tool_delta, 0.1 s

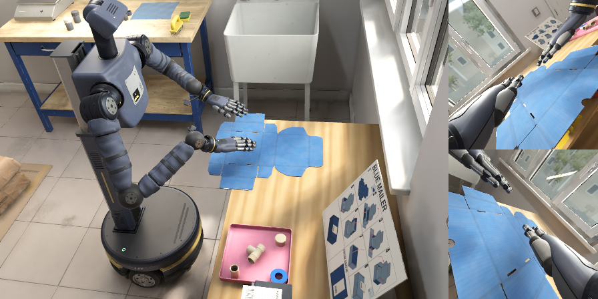R -65 1143 1265, 23 97 9, 88 -25 41, 29, tips 56 104 74, 27 143 97, 4 152 103, -18 145 97, -40 124 84. L -79 1124 1488, 37 90 -22, -78 43 46, 29, tips 55 -104 74, 27 -143 97, 5 -153 102, -18 -145 98, -40 -123 85. Base. Camera 1961, -6 65 75, 100 9 0

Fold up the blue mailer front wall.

R496514478505505485501t500500500i500500500m500501499r500500500l500500501 L502499494500500501499t500500500i500500501m500500500r500500500 B500500500
